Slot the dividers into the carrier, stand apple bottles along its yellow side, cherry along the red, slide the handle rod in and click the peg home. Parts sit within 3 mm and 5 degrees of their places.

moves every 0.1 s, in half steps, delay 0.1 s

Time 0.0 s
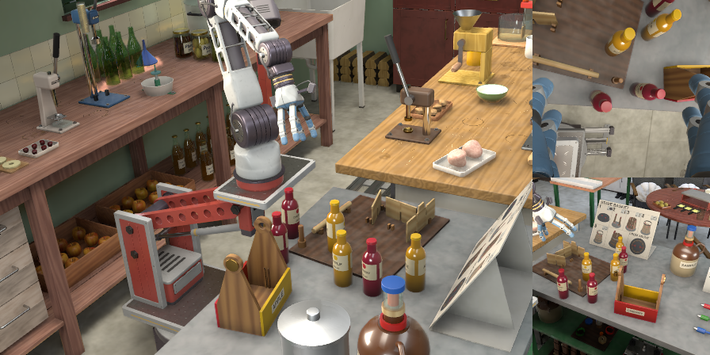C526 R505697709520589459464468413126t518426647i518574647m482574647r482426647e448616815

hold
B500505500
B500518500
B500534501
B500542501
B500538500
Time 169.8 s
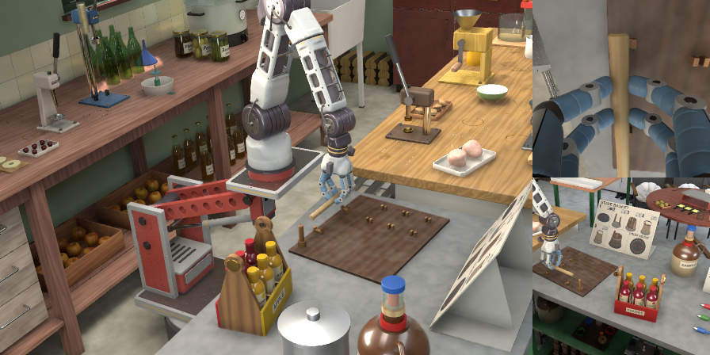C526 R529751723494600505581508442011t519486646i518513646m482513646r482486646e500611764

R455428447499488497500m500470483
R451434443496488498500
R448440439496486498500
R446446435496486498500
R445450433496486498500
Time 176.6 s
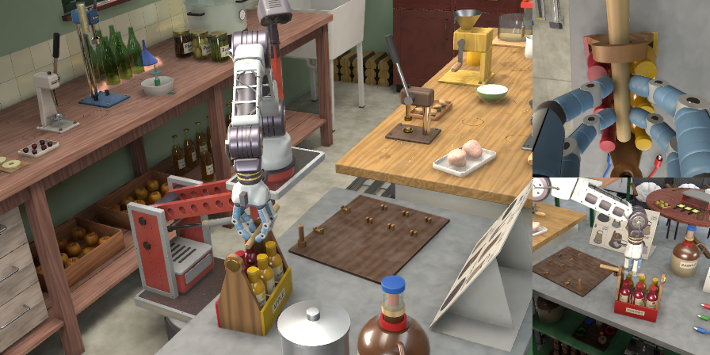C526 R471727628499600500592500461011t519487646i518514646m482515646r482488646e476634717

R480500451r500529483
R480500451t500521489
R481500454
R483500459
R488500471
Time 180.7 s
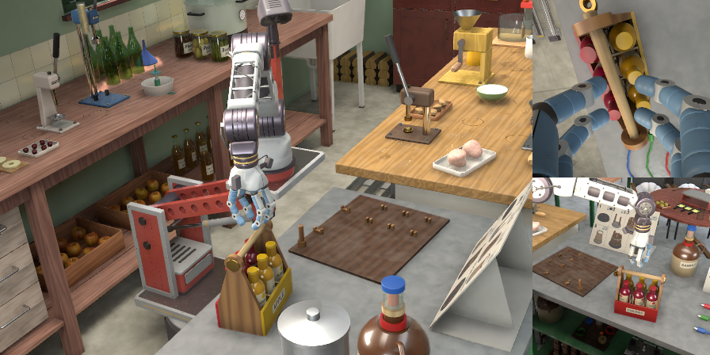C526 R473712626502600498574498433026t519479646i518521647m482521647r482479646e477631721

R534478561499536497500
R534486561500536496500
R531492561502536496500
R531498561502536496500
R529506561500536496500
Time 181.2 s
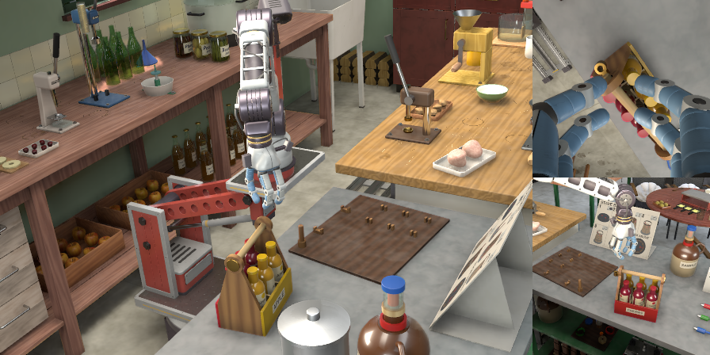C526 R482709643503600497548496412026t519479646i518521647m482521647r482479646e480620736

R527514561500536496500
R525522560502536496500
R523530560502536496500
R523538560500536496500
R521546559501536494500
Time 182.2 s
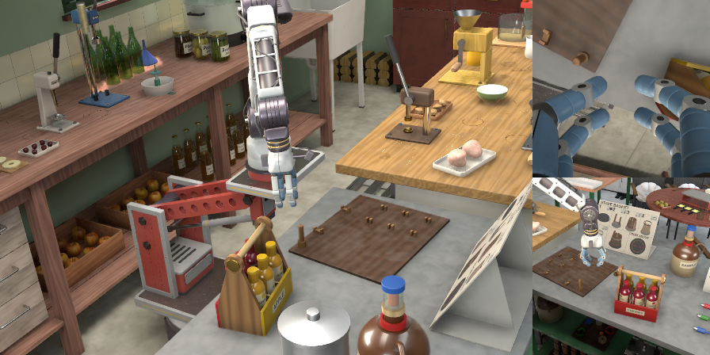C526 R494729673507600494481496402026t519479646i518521647m482521647r482479646e483612755

R512550547501534494500
R510550546503536495500
R510550546503536495500
R508550545502536496500
R508546540502534496500
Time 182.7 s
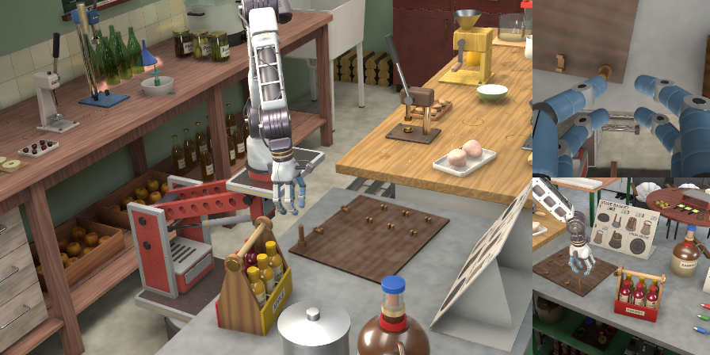C526 R497743686510599493449499414026t519479646i518521647m482521647r482479646e484611756

R507538533502528496500
R505526525502520496500
hold
hold
hold
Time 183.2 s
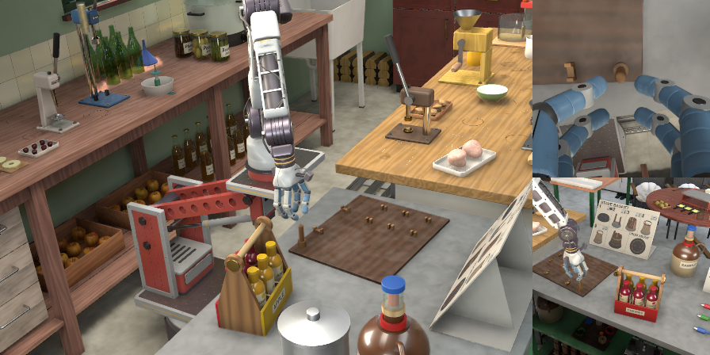C526 R498748691511599492437501422026t519479646i518521647m482521647r482479646e484612755

hold
R500520500
R499538502
R501546503
R500542500t500501501i500498500m500498500r500501501
R500534500t500504501i500494500m500495500r500504501
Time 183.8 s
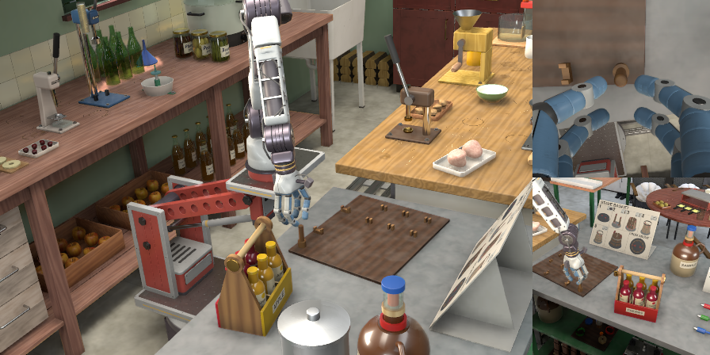C526 R498756692511599492437501422026t519479646i518521647m482521647r482479646e485615747

R500524500t500505500m500495500r500504500
R500512500t500506500i500494500m500495500r500506500
R500504500t500506500i500494500m500495500r500506500
Rt500506500i500494500m500495500r500505500
Rt500501500i500499500m500495500r500506500
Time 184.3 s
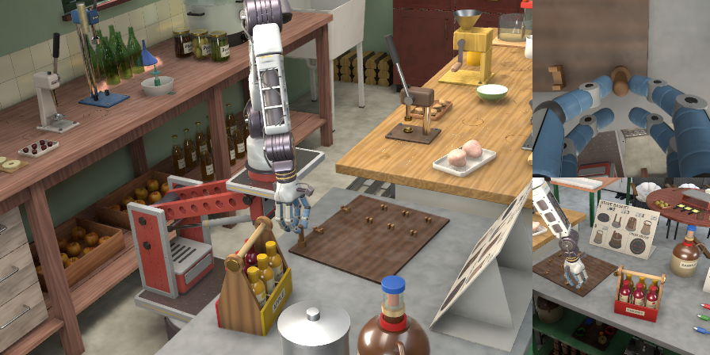C526 R498760692511599492437501422013t519486647i518514647m482515647r482485647e486616744

R500496500t500500499i500499499m500495500r500506500
R500478500m500494500r500506500
R500456500500502500500m500494500r500506500
R499440497500510500500t500508497i500488496m500491496r500509496
R497436492502520501500t500519491i500473487m500477486r500523486
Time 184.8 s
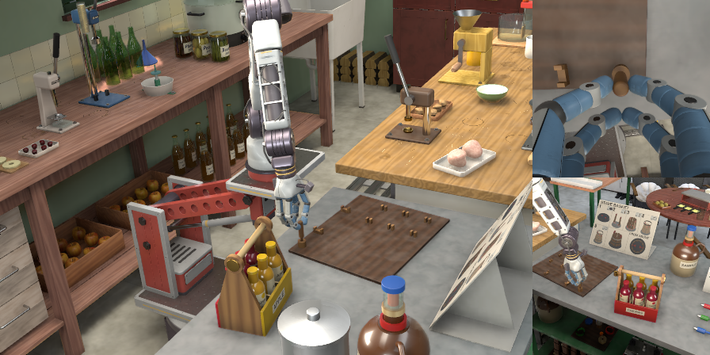C526 R498754692510599492436501423012t519486647i518514647m482507647r482493647e485613752

R495440488502530501500t500522489i500469483m500473482r500527482
R494446486502534501500t500523489i500469483m500473483r500527483
R494448481502536501500i500469482m500473483r500528482
R492450477502536501500t500523488i500468481m500472482r500528481
R488450471501536503500i500467480m500471481r500529481
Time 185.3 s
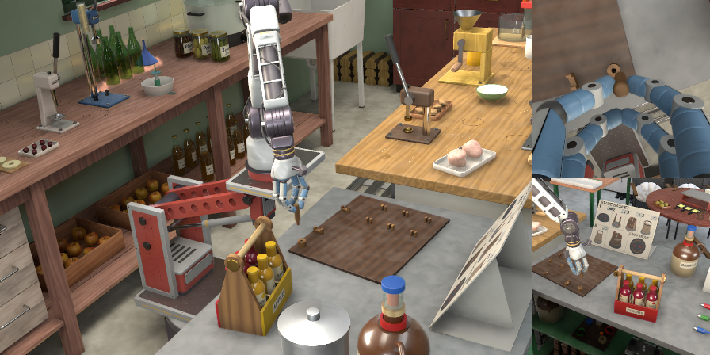C526 R496739688507599491416501445008t519488646i518512647m482505645r482495646e484610762

R486450466501536503500t500524487i500466479m500470480r500530480
R486452463500536500500i500465479m500470479r500531479
R483454459500536500500t500525486i500464478m500469478r500531478
R482458457499536502500t500526486i500463477m500468478r500532477
R483462455499536502500t500526485i500463476m500468477r500533476
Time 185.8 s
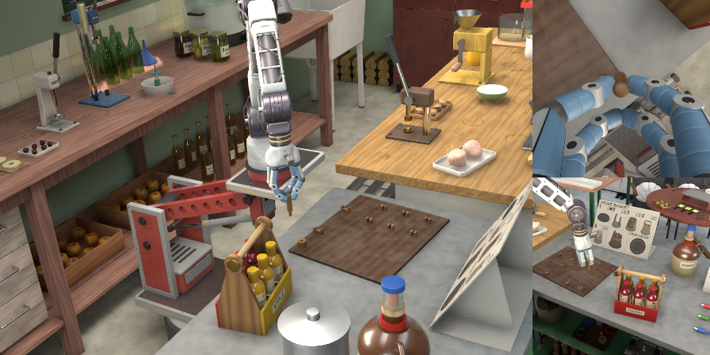C526 R492727679503599490404500473008t519488646i518512647m482505645r482495645e483609763

R483466455499536502500t500527485i500462475m500467476r500534476
R482470452500536500500t499527484i500461474m500466475r500534475
R480474449497534501500t499528484i500460474r500535474
R479478446497534501500t500528483i500460472m500465473r500536473
R478482443497536501500t500529483i500459472m500464473r500536472
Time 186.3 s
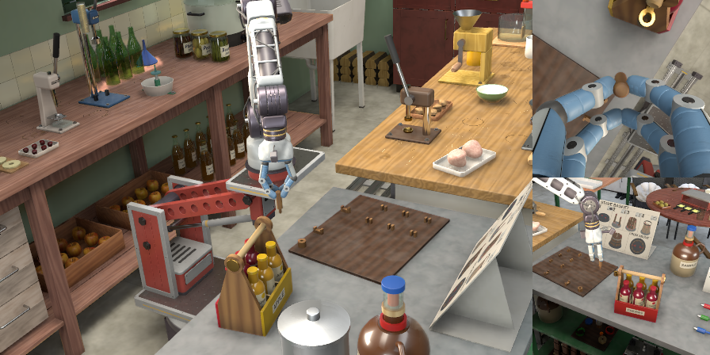C526 R487717665498599488400499509008t518488646i518512647m482505645r482496645e482611755

R476486442497536501500t500529482i500458471m500463472r500537471
R478492448497530501500t500530482i500457470m500463471r500538470
R482498457497524501500t500530481i500457469m500462470
R489500474497514501500t500531481i500456468m500461469r500539469
Ri500455467r500540468
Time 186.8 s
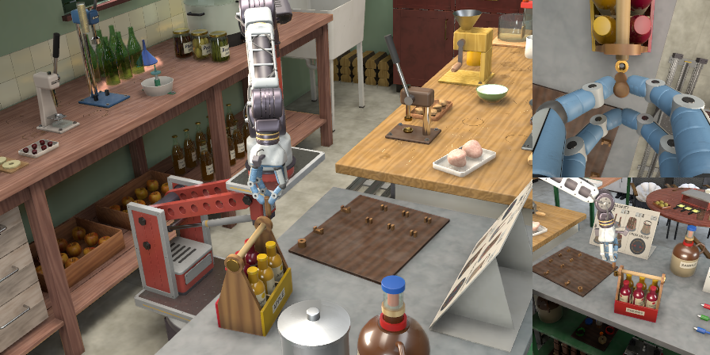C526 R481715651494599488407498536007t518489646i518512646m482505645r482496645e482615746

Rt500532480i500455466m500460468r500540467
Rt500532479i500454465m500460466r500541466
Rt500533478i500453463m500459465r500542464
R501504498502500501500
R499508497503500504500
R499510497
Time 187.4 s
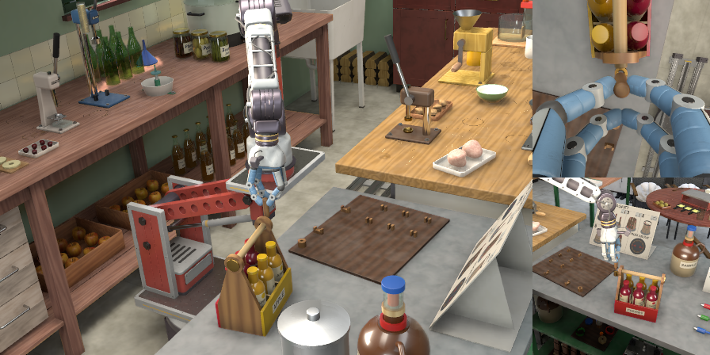C526 R481715651493599488407498537007t518489646i518512646m482505645r482496645e482615746

R500510500502500501500
R500514500
R500516500
R500518500
R500518500
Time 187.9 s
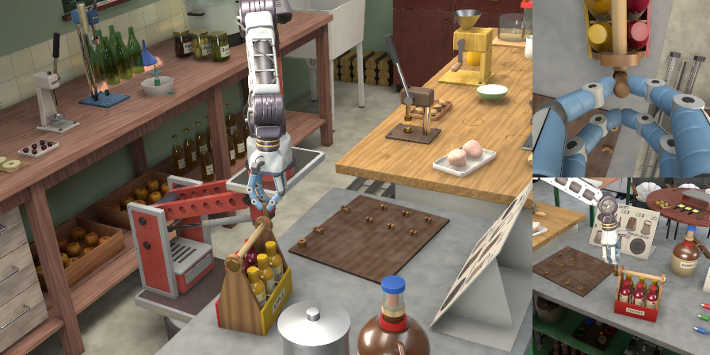C526 R481718650492599489407496537007t518489646i518512646m482505645r482496645e482616744

R501520498
R500518500
R500520500
R500520500
hold
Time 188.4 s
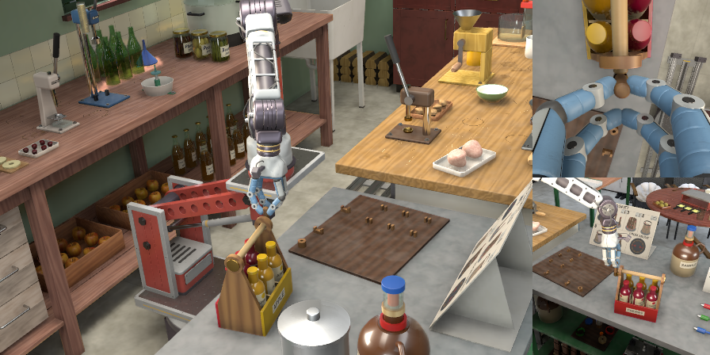C526 R481721650492599488407496537007t518489645i518512646m482505645r482496645e482617743

hold
R500510500
R500504500
R500498500
R500494500
R500494500
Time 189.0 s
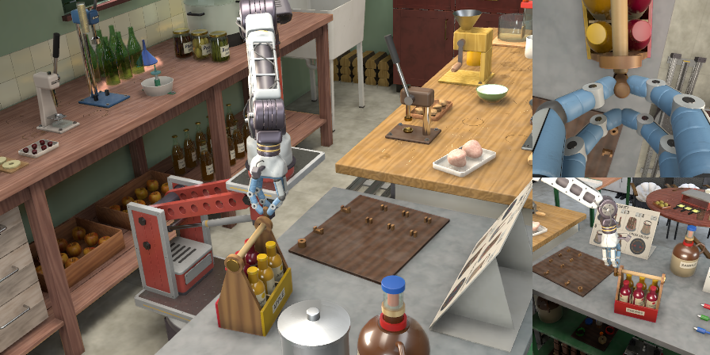C526 R481721650492599489407496537007t518489645i518512646m482505645r482496645e482617743

hold
hold
R500486500
R500476500
R500472500
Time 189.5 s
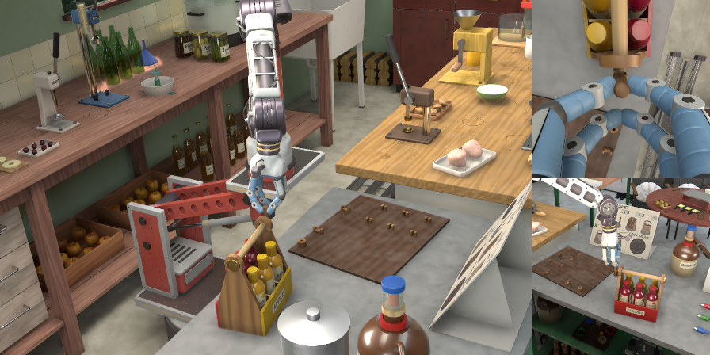C526 R481719650492599489407496537007t518489645i518512646m482505645r482496645e482616743

R502478501
R501488503
hold
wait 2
R501502498
hold
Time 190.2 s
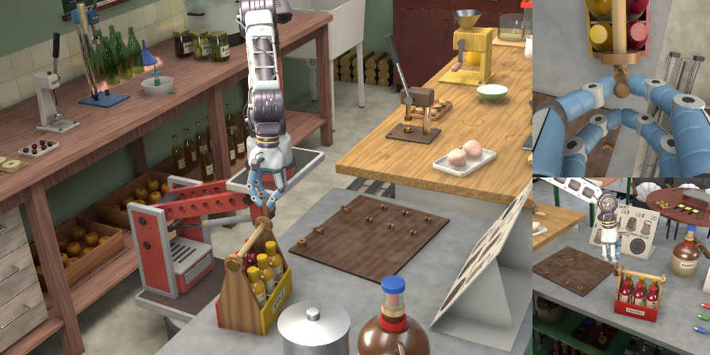C526 R481716650492599489407496537007t518489645i518512646m482505645r482496645e482616745

R501506498
R500510500
R500514500
R500516500
R500518500
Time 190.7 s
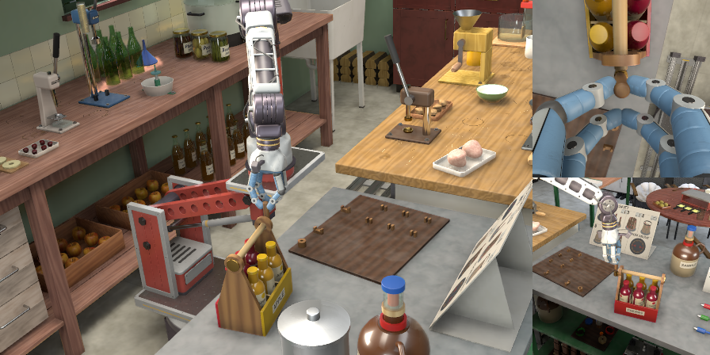C526 R481717650492599489407496537007t518489645i518512646m482505645r482496645e482616744

R500518500
R499520497
R498518499
R500520500
R500520500
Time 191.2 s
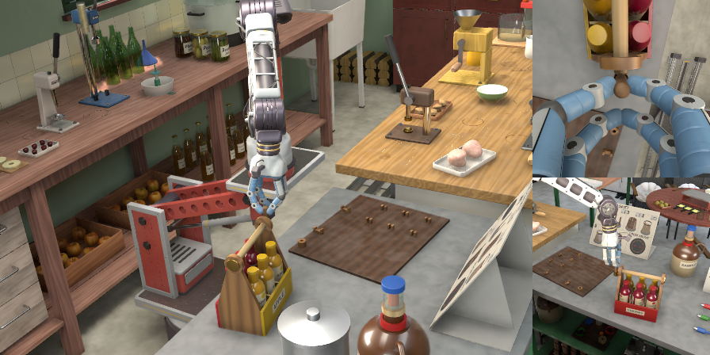C526 R481721650492599489407496537007t518489645i518512646m482505645r482496645e482617742

hold
hold
R500512500
R500504500
R502500501
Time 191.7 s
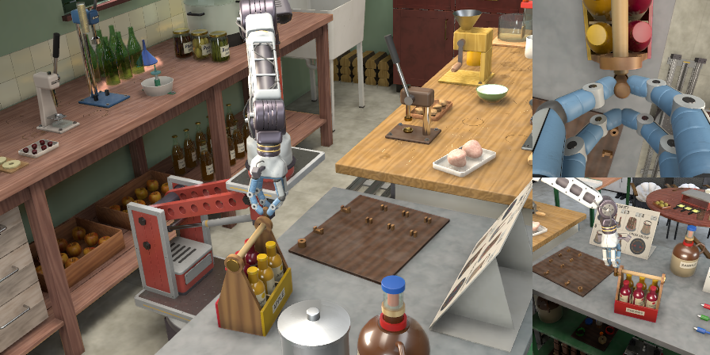C526 R481721650491599488407496537007t518489645i518512646m482505645r482496645e482617743

R502496501503502499500
R500496500
R500496500
hold
hold
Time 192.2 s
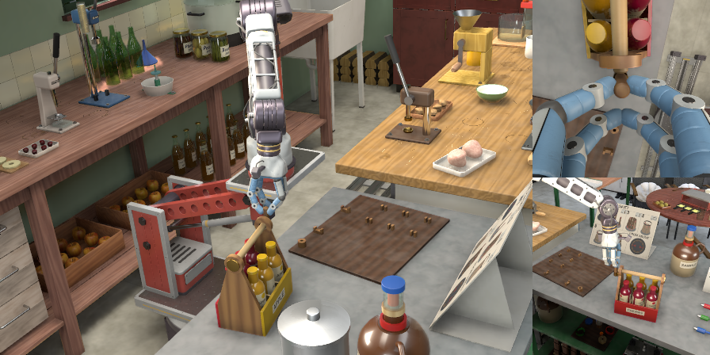C526 R481721650492599490407496538007t518489645i518512646m482505645r482496645e482617742

R500486500
R500476500
R500472500
R500478500
R500488500
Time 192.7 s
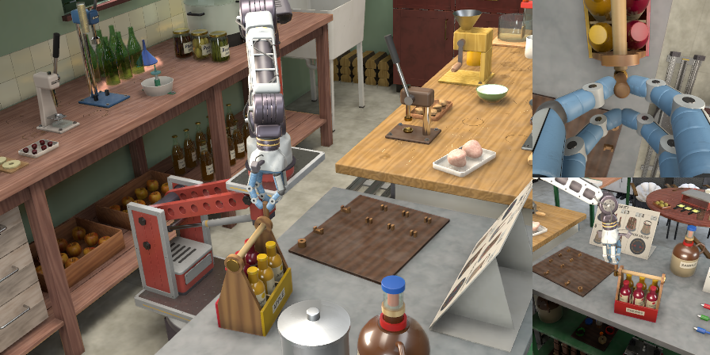C526 R481716650492599490407496538007t518489645i518512646m482505645r482496645e482616744

hold
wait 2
R500502500499498502500
R500506500
R500510500
R500516500
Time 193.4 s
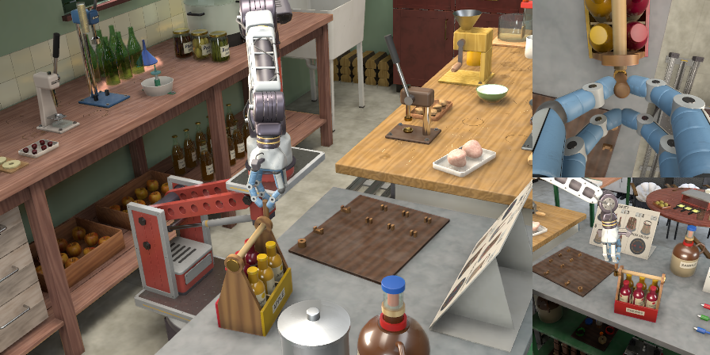C526 R481716650491599489407496537007t518489645i518512646m482505645r482496645e482616744

R499518502
R500518500
R500518500
R500520500
R500518500
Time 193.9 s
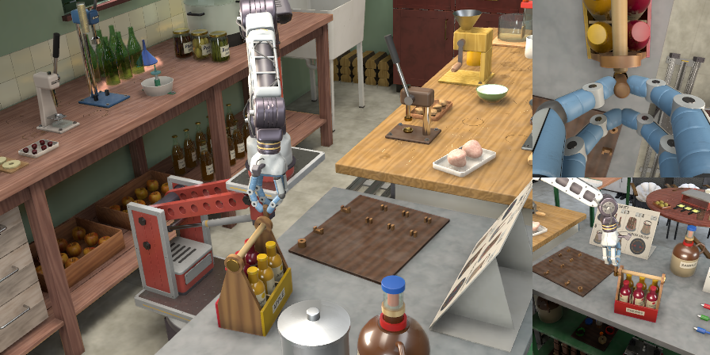C526 R481720650491599489407496537007t518489645i518512646m482505645r482496645e482617743

R500522500
R500520500
R500518500
hold
hold
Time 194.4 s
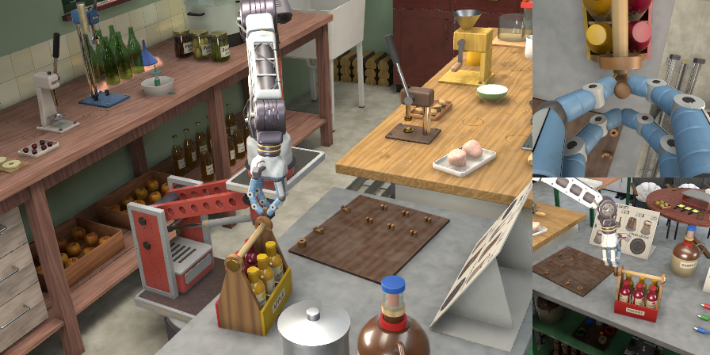C526 R481722650491599488407496537007t518490645i518513646m482505645r482496645e483617743

R500510500
R500504500
R500500500
R499496502
hold
R500496500501500498500
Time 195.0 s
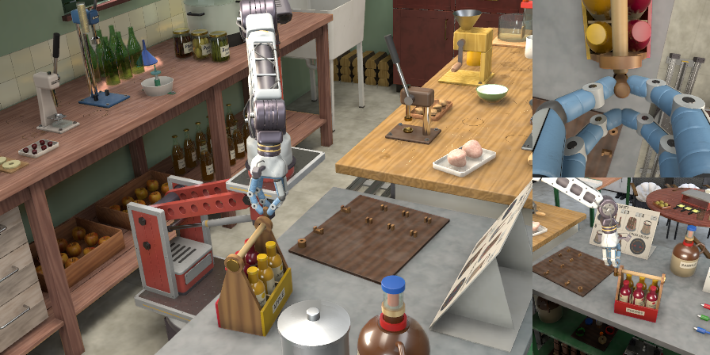C526 R481721650491599489407496537007t518489645i518512646m482505645r482496645e482617743

hold
hold
R500498500t500526485i500462476m500466476r500534475
R500500500t500509496i500485494m500487494r500513494
Rt500499500i500499500m500499500r500501500
R500498500t500501500i500499500m500499500r500501500
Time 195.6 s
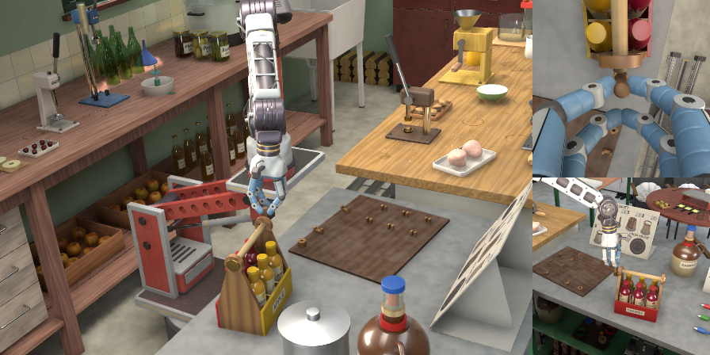C526 R481721650492599489407496537009t518488646i518513647m482505646r482495646e482617743

R500482500t500501499i500499499m500499499r500501499
R502460501t500501499i500499499m500499499r500501499
R500438504492500498500t500499499i500501499m500501499r500499499
R499428511484500496500t500494500i500506500m500507500r500494500
R499420520480498496500t500489501i500509500m500513500r500486500
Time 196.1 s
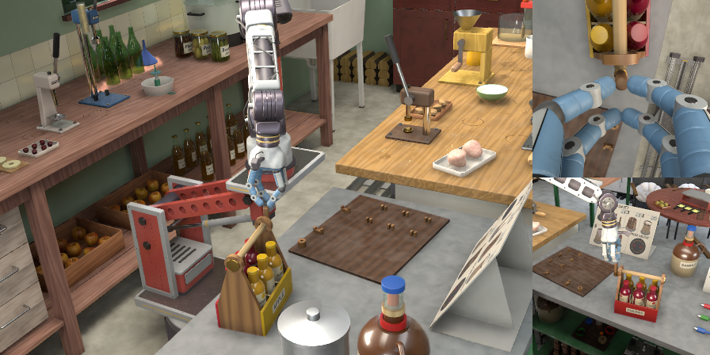C526 R481711651492599485407498537012t518486645i518514646m482508646r482492646e482613750

R501422523479498493500t500487501i500511500m500516501r500483501
R500436521482500495500t500487501i500511500m500516501r500484501
R499458515488500496500t500488500i500512500m500514500r500486500
R498480508t500489500i500512500m500513500r500487500
R499492502498500499500m500510500
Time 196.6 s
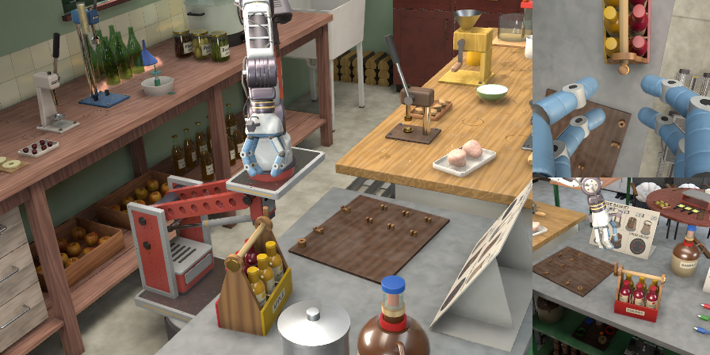C526 R481695655497595470407508536048t518467646i518531646m482529646r482471647e481608766

R501502498t500497500m500506500r500494500
Rt500501500
Rt500501500
hold
hold
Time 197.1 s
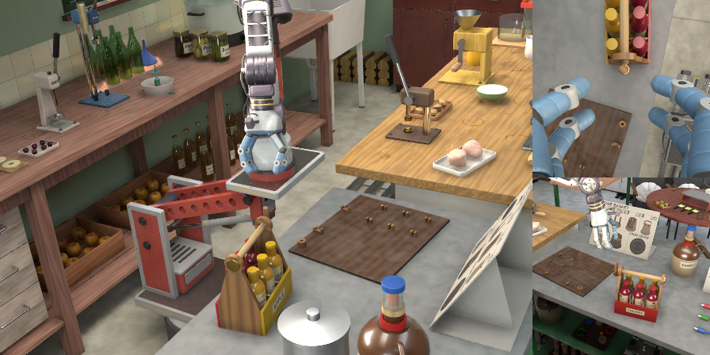C526 R481695655497595470407508536058t518463646i518537646m482537646r482463647e481609765

hold
hold
hold
hold
hold
